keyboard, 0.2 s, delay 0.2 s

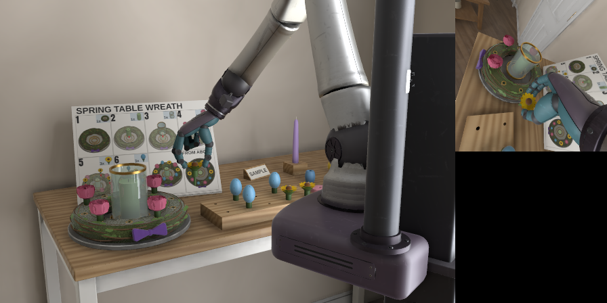R -91 325 1242, 0 100 0, -100 0 0, 37, tips 15 19 125, 24 70 125, 6 71 125, -10 41 58, -22 41 53. Base. Camera 1273, 0 23 97, 100 1 0

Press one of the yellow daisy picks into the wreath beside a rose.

> a11 f12 q2 x15 thumb 0 5 -2 index 0 -2 -1 middle 0 -2 -1 ring 0 1 -1
